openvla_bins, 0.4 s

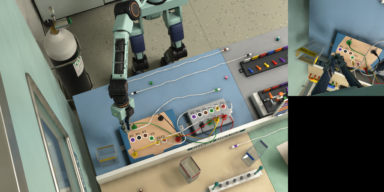R -81 151 1925, 8 67 74, 60 -62 50, 10. Base. Camera 2838, -2 -39 -92

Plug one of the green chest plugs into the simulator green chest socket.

154 133 106 111 181 139 10 128 128 128
